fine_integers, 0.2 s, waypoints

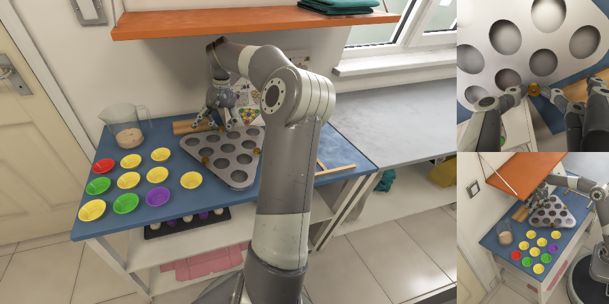R 624 -222 809, 2 1 -100, 72 69 2, 23, tips 0 -22 176, 30 108 170, 0 24 178, -30 105 171. Base. Head -31 42. Camera 12 114 1299, 63 -38 -67, -52 -86 0
62417,-22237,80921,12311,28799,293,2346,0,-2250,17556,3034,10798,16999,0,2426,17849,-3034,10539,17075,0,0,0,-5420,7369

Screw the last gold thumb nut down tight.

62406,-22463,81008,11935,28961,296,2846,0,-2650,17556,3034,11068,16871,0,2626,17849,-3034,10860,16906,-5,-3,-4,-5402,7369
